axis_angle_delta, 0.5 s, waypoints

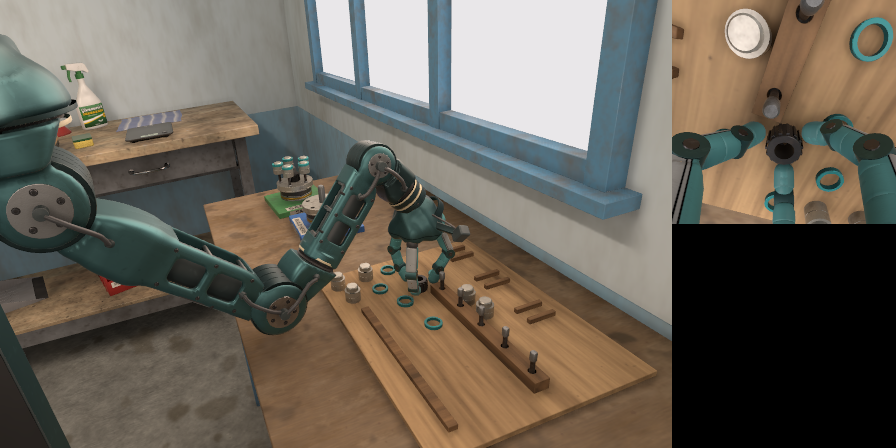R 580 89 30, 0 0 -100, -100 8 0, 38, tips 0 -27 153, 23 13 153, -24 14 153. Base. Camera 286 -580 498, 20 88 -43, 96 -27 -10

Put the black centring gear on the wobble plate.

position: 0.0 0.0 0.1; gripper: 1.1; thumb: 0.0 1.0 0.0; index: -0.8 -0.5 0.0; middle: 0.8 -0.5 0.0
base: 0.0 0.0 0.0
